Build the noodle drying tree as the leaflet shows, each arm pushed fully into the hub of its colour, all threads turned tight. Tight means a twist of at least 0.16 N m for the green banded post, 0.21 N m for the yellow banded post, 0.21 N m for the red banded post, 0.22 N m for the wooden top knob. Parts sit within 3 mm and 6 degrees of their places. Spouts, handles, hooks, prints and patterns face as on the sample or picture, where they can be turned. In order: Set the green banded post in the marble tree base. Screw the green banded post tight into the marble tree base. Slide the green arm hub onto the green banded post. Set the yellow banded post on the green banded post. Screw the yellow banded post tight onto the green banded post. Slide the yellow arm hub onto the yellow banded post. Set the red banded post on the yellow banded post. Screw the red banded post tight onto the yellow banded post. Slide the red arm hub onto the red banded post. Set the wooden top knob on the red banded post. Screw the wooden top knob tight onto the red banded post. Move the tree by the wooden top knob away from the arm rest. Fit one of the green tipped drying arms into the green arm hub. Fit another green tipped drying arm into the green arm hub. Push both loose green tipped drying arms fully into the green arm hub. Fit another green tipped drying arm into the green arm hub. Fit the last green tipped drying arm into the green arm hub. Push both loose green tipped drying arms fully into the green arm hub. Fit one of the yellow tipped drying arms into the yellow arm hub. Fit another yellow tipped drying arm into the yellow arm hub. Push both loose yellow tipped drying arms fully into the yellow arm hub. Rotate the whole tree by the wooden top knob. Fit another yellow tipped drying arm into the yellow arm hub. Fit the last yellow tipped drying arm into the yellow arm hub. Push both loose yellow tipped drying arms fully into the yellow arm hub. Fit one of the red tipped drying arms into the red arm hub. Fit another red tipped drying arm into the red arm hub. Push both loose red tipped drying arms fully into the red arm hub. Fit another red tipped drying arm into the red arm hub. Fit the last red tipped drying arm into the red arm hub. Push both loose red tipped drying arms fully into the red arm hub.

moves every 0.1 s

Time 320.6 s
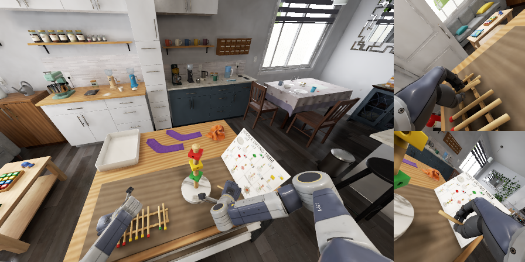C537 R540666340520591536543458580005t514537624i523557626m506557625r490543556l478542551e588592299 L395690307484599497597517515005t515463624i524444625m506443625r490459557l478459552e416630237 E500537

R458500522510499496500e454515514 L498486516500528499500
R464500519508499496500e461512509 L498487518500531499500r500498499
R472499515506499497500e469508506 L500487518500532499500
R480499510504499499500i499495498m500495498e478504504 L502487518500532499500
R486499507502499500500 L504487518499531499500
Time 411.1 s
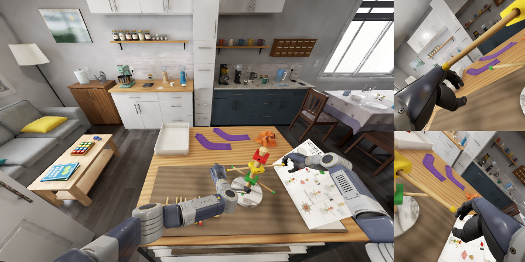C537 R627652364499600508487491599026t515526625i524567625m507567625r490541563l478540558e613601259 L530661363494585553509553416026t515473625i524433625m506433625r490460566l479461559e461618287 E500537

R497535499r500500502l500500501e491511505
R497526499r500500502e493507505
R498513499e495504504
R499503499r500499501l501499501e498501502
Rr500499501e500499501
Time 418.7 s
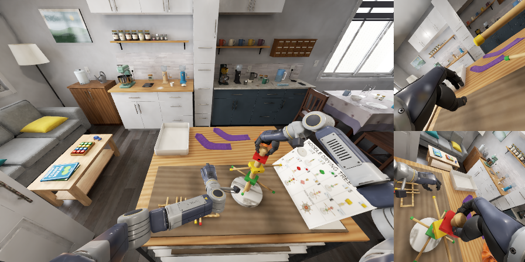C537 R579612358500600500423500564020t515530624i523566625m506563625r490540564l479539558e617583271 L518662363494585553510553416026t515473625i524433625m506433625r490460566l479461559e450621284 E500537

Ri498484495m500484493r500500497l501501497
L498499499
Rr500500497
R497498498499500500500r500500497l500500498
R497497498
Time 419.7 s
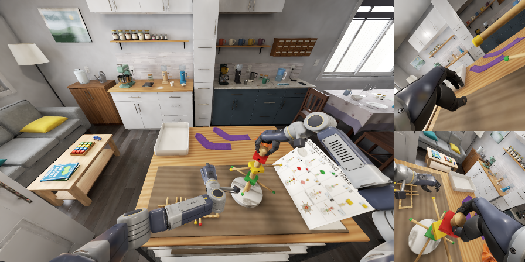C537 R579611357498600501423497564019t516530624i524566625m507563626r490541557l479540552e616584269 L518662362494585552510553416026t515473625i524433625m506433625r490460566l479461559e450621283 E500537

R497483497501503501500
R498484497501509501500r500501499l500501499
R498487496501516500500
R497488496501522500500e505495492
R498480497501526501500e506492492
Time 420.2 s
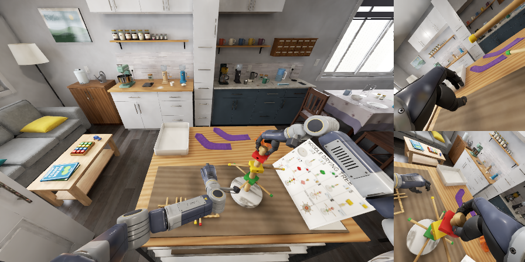C537 R579610357498600503440497580020t516531624i524567625m507564626r490542556l478541551e618584265 L518662362494585552510553416026t515473625i524433625m506433625r490460566l479461559e450622283 E500537

R498481498500527501500e505491495
R498485498500528500500e504491498
R497490498500528500500e502493501
R498489498501527501500e501491504
R498489498501527501500e500491507
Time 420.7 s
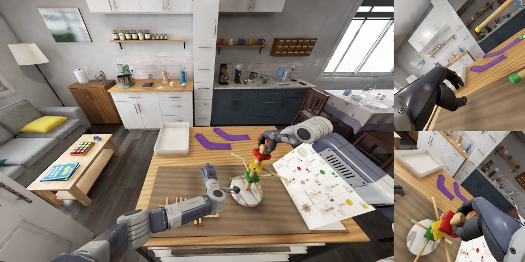C537 R579608357500600503492497600020t516531624i524567626m507564626r490542556l478542551e620581263 L518662362494585552510553416026t515473625i524433625m506433625r490460566l479461559e450621283 E500537

R498489498500527500500e498490513
R497489497500527500500e496489517
R497489497501527500500e494490519
R497489498501528500500e493493520
R498488498500528500500e490492524
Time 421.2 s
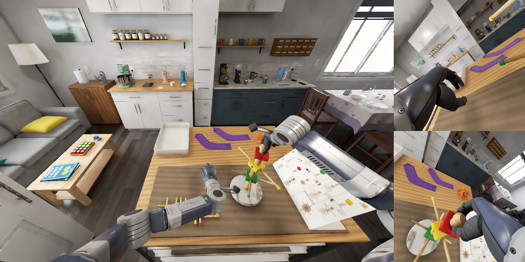C537 R578608357502600503542497591020t516531624i524567626m507563626r490542556l478542551e617578271 L518662362494585552510553416026t515473625i524433625m506433625r490460566l479461559e450622283 E500537

R499489498500527500500e489491524
R498489498501524500500e489494521
R498489497501520500500e490493518
R499490497501513500500e493495512
R499493497e497499505
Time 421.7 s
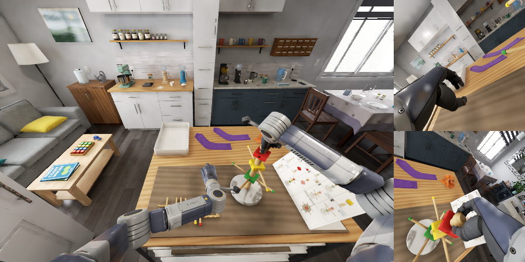C537 R579608357502600502571497571020t517531624i524567626m507563626r490542556l478542551e612576280 L518662362494585552510553416026t515473625i524433625m506433625r490460566l479461559e450622283 E500537

R498496497e499501501
R498496497e500500500
R498496497e500501500
R498496497e500499501
R498494497e500499501
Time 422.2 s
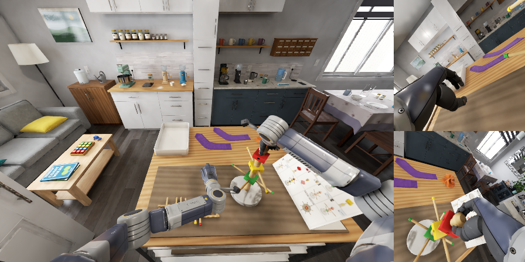C537 R579611357503600503570496571019t517531624i524567626m507563626r490542556l478542551e612577280 L518662362494585552510553416026t515473625i524433625m506433625r490460566l479461559e450621283 E500537

R498494497e500498501
Re500498501
hold
hold
R499501498500501500500t501516495i499491498m499492497
R498501497t501500500i500500501m500499500
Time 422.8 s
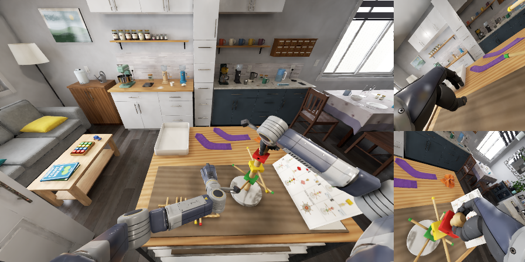C537 R579612358503600503571496571019t517531624i524567625m507563625r490542556l478542551e612578281 L518662363494585553510553416026t515473625i524433625m506433625r490460566l479461559e450621284 E500537

R498500497t500498500i500502500m500502500
Rt500498500i499503500m500503500
R499500498t499497500i499503499m500504500
R499498498t499493500i500507500m500509500r500499502l500499501
R498489499t498483500i500514500m500516500r500497503l500498505e500492503
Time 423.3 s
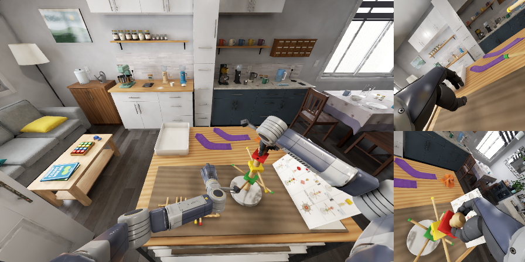C537 R579611358503600503571496570028t517526624i524571626m507567626r490542556l478541551e612578282 L518662363494585553510553416026t515473625i524433625m506433625r490460566l479461559e451621284 E500537

R497479500t499481500i500515500m500517500r500499506l501498505e499486506
R497472500t499487500i500509500r500499504l501498504e498485507
R498468501t500495500r500500503l501500504e498483507
R499463500m499502500r500500502e498478507
R499462499r500500502l500500503
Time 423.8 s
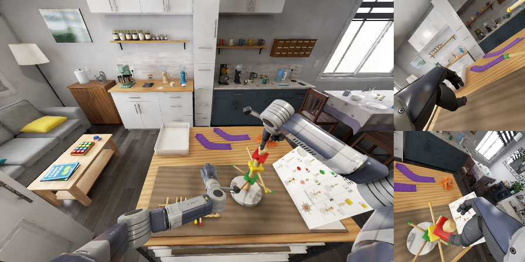C537 R579596359503600503571496570062t515508625i524585626m507585626r490540563l479539558e612568285 L518662363494585553510553416026t515473625i524433625m506433625r490460566l479461559e451621284 E500537

R499474498r500500502
Rr500500502
R499498499r500500502
hold
hold
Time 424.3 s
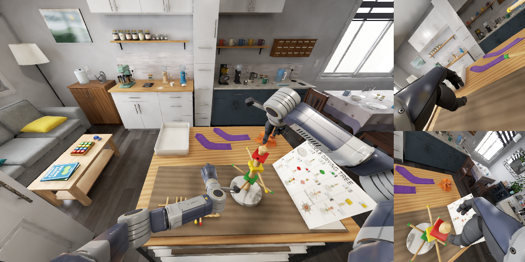C537 R579590359503600503571496570062t515508625i524585626m506585626r490540565l479539560e611565286 L518662363494585553510553416026t515473625i524433625m506433625r490460566l479461559e451621284 E500537

hold
hold
B499506498
B497518494
B495532490
B493543488
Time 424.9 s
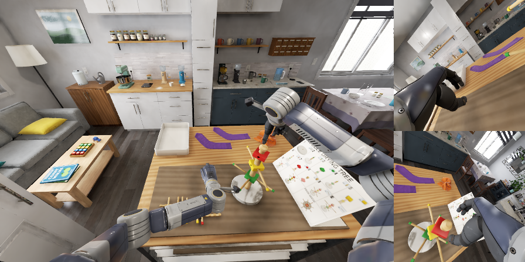C537 R577590359502600502571497570062t515508625i524585626m506585626r490540566l479539560e607565286 L517662363493585553510553416026t515473625i524433625m506433625r490460566l479461559e447622284 E500537

B492551485
B491558483
B491561482
B491561482
B492558482
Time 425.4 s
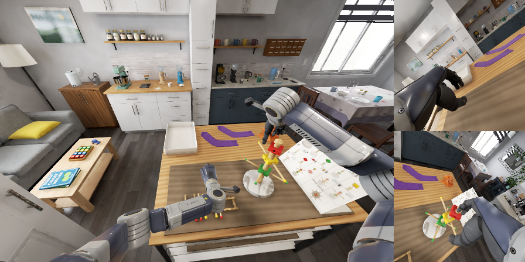C536 R579589359503600503571496570062t515508625i524585626m506585626r490540566l479539560e612565286 L519662363494585553510553416026t515473625i524433625m506433625r490460566l479461559e452621285 E500537

B492553484
B493545486
B494535489
B496523493
B498510497
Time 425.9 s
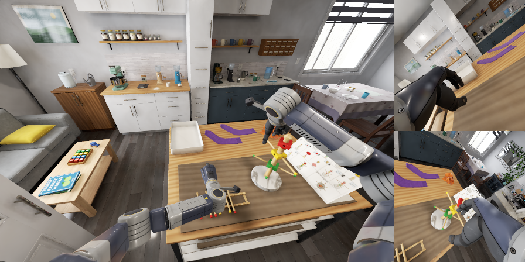C536 R579589359503600503571496570062t515508625i524585626m506585626r490540566l479539560e613565286 L519662363494585553510553416026t515473625i524433625m506433625r490460566l479461559e453621285 E500537

hold
hold
hold
hold
hold
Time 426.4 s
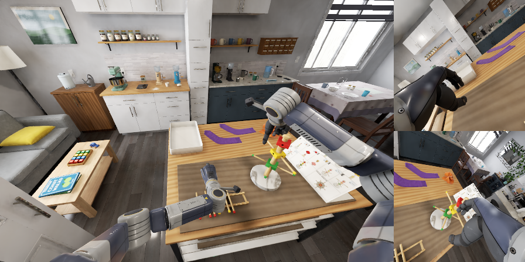C537 R578590359502600502571497570062t515508625i524585626m506585626r490540566l479539560e610565285 L518662363494585553510553416026t515473625i524433625m506433625r490460566l479461559e449621284 E500537

R494509495500502499500t500501500m500498500 L485502495499495499500 B500500500
R498524494501504499500t500504500 L475506493498489498500
R502539493501507499500t500515499i499494500m500492499r500501498l500501498 L465511492496483498500
R501548492501509499500t500504500i500497500m500494500r500501500l501500500e499523497 L457514490495477497500
R497554490501510498500t500503500i500497500r500500501 L449517488495474496500
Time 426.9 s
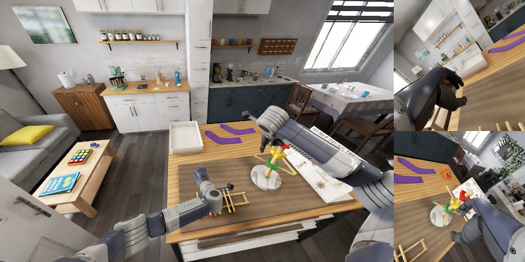C537 R579605356504600503577495563048t515518624i523582626m506579625r490541565l479539559e611573285 L504666360485588545533548418026t515473625i524433625m506433625r490460566l479461559e449624280 E500537

R493555489501510498500t500501500i500495499m500496500l500500501 L445517487495474496500
R488554489501510498500e489529502 L442517487495473496500e493504491
R486554490501510497500t500504500i500495500m500494500e486527504 L442517487495473495500e493502493
R485554490501509497500t500504500i500495500e483528505 L443517487496473495500e493503493
R483553490501509498500t500504500m500495500e480529505 L444518487496473495500
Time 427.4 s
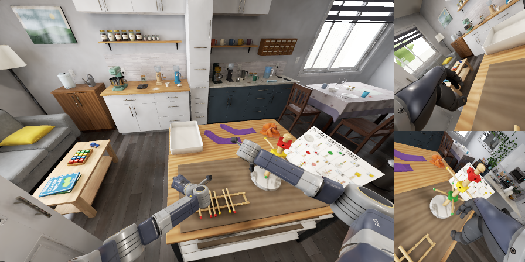C537 R574636351509599504587490547040t515520624i524576625m506573626r490540566l479539560e605590285 L473677352475593526573536442026t515473625i524433625m506433625r490460566l479461559e445628274 E500537

R481552491501510498500t500504500i500495500m500496500e476529506 L444517488496473495500
R478551491501510498500t500504500i500495500m500495500e472527507 L444517487496473495500
R475550490501509498500t500504500e469525508 L443517487496473494500
R472550490501509498500t500504500i500495500m500495500e466524508 L443517487497473494500
R469549491501509498500t500505500i500495500e461523508 L445516487498474494500
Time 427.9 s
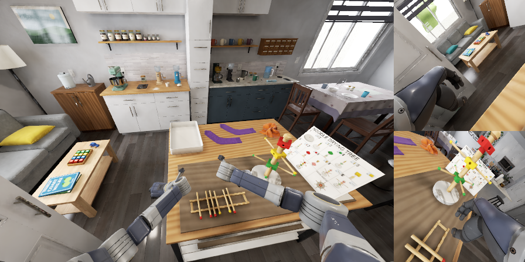C537 R562665347514599504594486530027t516525625i524569625m506567626r490540566l478539560e589604289 L442687345477597506596524485026t515473625i524433625m506433625r490460566l479461559e440629271 E500537

R468547491501508498500t499505500i500495500m500495500e457521507 L450514488498477495500
R468545491501508499500t499505500i500495500e456517506 L461511491498482496500
R470541492501508499500t500507498i500496499m500495498r500500499l500500499e455513506 L473508493499487497500
R476532494501506499500t502517494i499491497m500491496r500500497l500500497 L487503496
R484521495501504500500t500503499i500499499m500498499r499500500l501500500 L497500498500498500500
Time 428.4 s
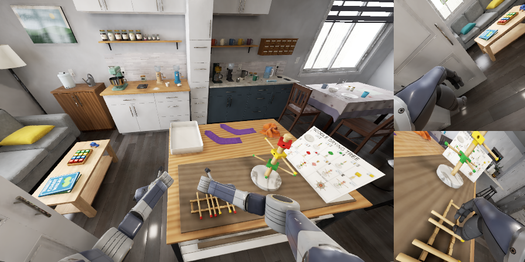C537 R546689343518598503597482516008t516536623i523560624m506558624r490540565l478539558e566613292 L424693340484599498598516513026t515473625i524433625m506433625r490460566l479461559e437628272 E500537

R492510496500502500500t501507498i499497499m500497499r500500499l501500499
Rt501510497i499495499m500496499r500500497l500501498
Rt501513495m500494497r500500497l501500497
Rt499492503i501505502m500504502r500500502l500500502
Rt499487504i501505502m500507503r500500502l500500502
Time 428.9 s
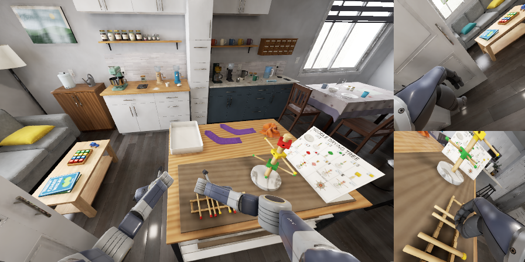C537 R544691342518598503597482514000t516545620i523557624m506554622r490540563l479539556e562614292 L424693340484599498598517514026t515473625i524433625m506433625r490460566l479461559e437628272 E500537

Rt499488504r500500502l500500502
R500500500r500500501l500500501 L500499499
R501500501
hold
hold
